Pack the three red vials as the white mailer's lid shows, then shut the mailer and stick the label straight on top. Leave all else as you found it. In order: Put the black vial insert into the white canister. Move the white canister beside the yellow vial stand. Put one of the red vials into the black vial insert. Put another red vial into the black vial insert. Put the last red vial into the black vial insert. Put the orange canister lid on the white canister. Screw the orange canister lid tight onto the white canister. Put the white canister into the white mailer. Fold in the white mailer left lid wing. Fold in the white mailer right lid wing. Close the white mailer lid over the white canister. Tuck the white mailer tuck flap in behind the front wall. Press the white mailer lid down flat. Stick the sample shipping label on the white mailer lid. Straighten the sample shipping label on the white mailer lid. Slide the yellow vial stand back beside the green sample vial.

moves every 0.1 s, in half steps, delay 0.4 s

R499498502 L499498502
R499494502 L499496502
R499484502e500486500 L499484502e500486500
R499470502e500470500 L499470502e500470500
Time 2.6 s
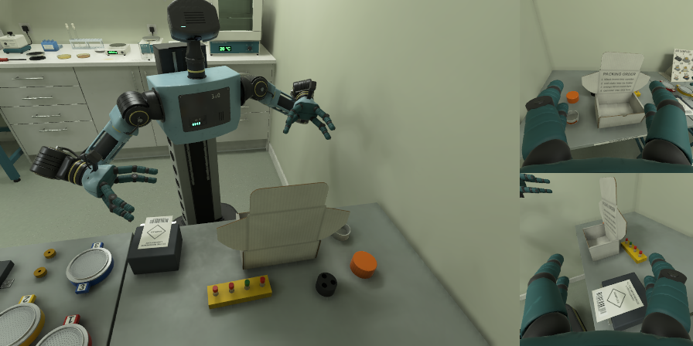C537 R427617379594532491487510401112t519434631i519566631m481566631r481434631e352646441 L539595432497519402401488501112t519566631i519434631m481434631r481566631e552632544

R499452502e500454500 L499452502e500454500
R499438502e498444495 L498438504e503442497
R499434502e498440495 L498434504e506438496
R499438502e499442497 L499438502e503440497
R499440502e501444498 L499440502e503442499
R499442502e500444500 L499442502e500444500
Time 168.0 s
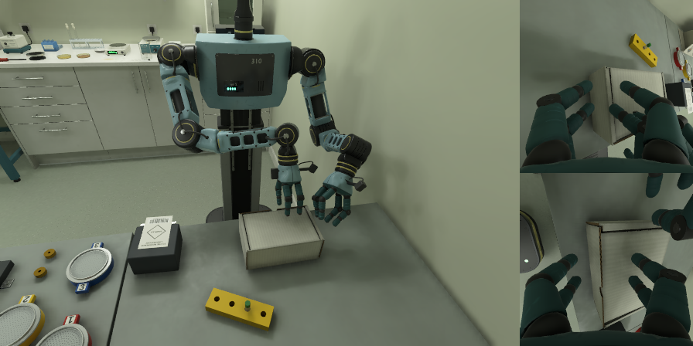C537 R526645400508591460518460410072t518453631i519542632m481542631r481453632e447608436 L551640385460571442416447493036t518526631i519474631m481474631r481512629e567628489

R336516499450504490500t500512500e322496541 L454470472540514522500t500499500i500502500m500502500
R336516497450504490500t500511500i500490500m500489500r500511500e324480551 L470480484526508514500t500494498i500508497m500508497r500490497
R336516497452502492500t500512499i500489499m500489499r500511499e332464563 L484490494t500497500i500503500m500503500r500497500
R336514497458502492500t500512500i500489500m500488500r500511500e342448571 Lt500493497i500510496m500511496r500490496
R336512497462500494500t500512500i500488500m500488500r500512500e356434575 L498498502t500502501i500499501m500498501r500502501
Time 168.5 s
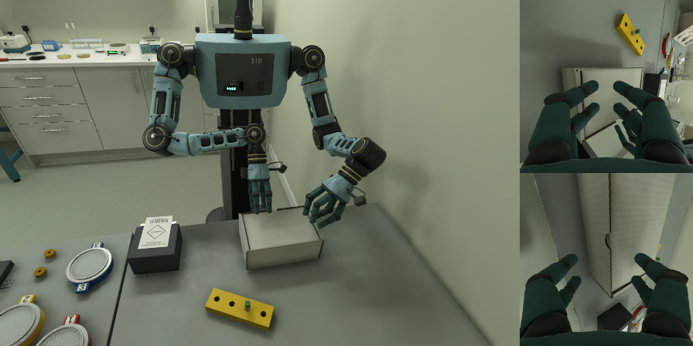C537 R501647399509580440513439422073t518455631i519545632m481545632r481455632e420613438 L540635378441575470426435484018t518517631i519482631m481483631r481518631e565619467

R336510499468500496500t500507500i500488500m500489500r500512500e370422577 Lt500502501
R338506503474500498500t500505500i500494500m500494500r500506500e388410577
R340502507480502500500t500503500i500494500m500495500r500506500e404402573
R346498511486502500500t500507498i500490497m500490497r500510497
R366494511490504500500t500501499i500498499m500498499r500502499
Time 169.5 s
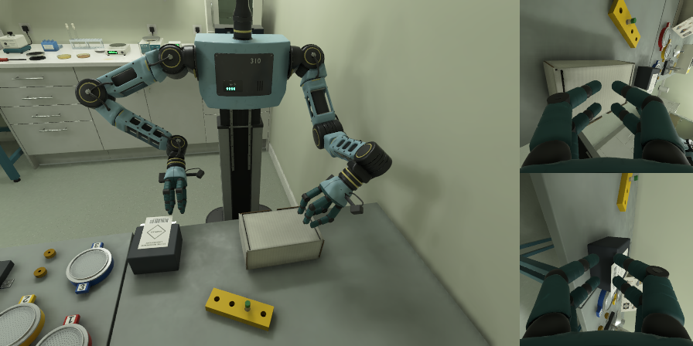C537 R436650399513544411506410457017t518483630i519517630m481516630r481483630e366585466 L536632376436574481429433479013t518515631i519486631m481485631r481515631e563614460

hold
hold
hold
hold
R504498504 L504500502
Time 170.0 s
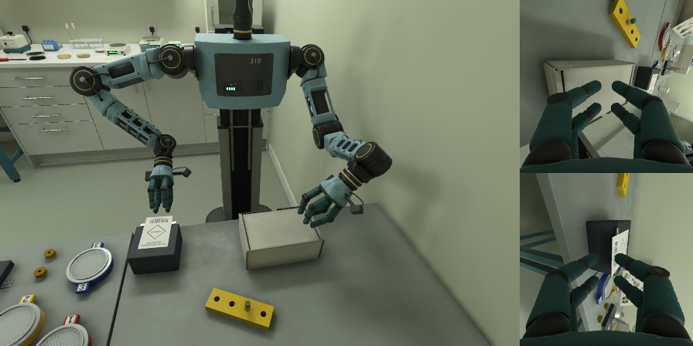C537 R427649399512542410506409458021t518481631i519519631m481519631r481481631e363579469 L536632376436574481429433479013t518515631i519486631m481485631r481515631e563614460

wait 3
L502498504
hold
hold
R504500492
R506502478
R510502464
R510502456
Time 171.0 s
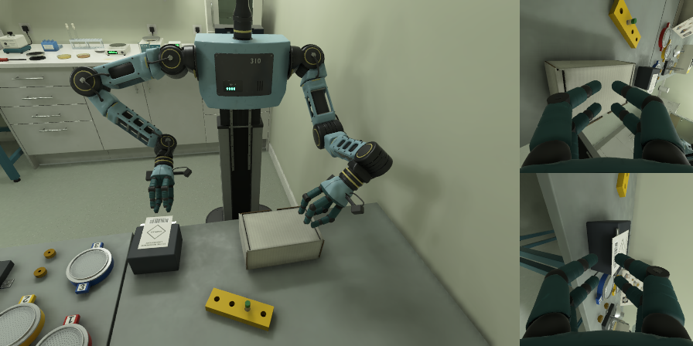C537 R427649400512542410506409458021t518481631i519519631m481519631r481481631e363580469 L537632376436574481429433479013t518515631i519486631m481485631r481515631e563614460

R510502458
R506502468
R504500482
hold
hold
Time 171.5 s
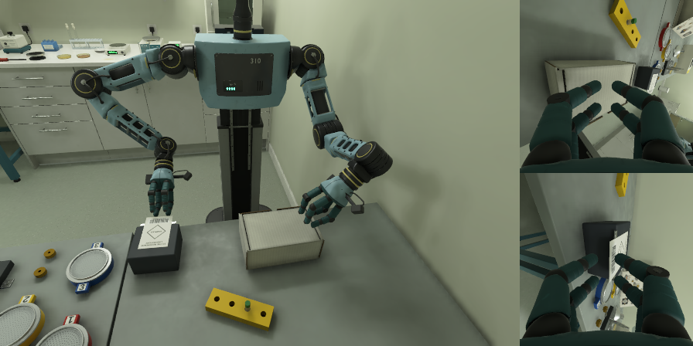C537 R428650395512542410506409458021t518481631i519519631m481519631r481481631e364582467 L537632376436574481429433478013t518515631i519486631m481485631r481515631e563614460

Rt500505500i500495500m500495500r500505500
hold
Rt500505500i500495500m500495500
Rt500505500i500495500m500495500r500505500
Rt500505500i500495500m500495500r500505500
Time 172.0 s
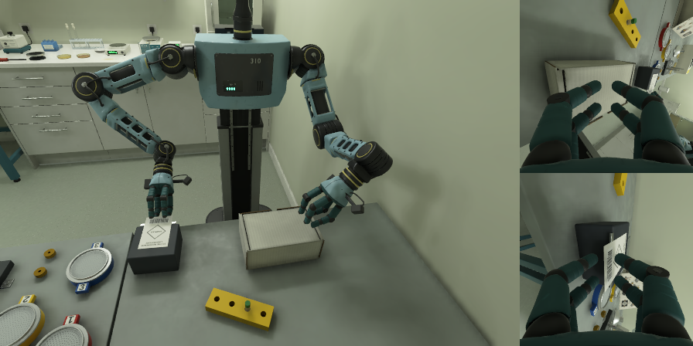C537 R429650390512542410506409458021t518481631i519519631m481519631r481481631e365583466 L537632376436574481429433479013t518515631i519486631m481485631r481515631e563614460

Rt500505500i500495500m500495500r500505500
Rt500505500i500495500m500495500r500505500
Rt500505500i500495500m500495500r500505500
Rt500504500i500495500m500495500r500505500
Rt500505497i500491496m500492496r500507496
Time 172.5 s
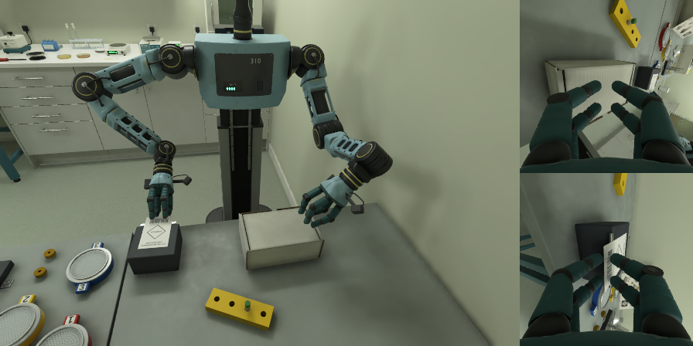C537 R429650390512542410506409458007t518489631i519512631m481512631r481488631e365583466 L537632376436574481429433479013t518515631i519486631m481485631r481515631e563614460

Rt500516490i500474484m500475484r500524485
Rt500526482i500462469m500462470r500537471
Rt500528480i500459464m500460465r500539466
Ri500460466m500461467r500538467
Rt500526482
